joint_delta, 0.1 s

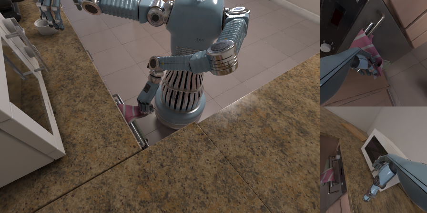R joints 20 93 63 103 91 -108 18, 431 -429 1100, 0 0 -100, 100 0 0, 108, tips 16 23 126, 25 155 127, 7 155 127, -11 156 122, -28 156 103. L joints 115 17 -102 108 55 -70 87, 456 -148 667, -12 38 -92, -80 51 32, 0, tips 17 -80 123, 25 -93 128, 6 -93 127, -11 -93 124, -28 -96 109. Torso joints 192. Camera 927 7 1399, -55 -11 -83, -23 97 2

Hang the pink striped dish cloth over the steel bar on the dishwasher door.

L496497498493497503498582t499549505i501455504m501450502r500453503l498447500
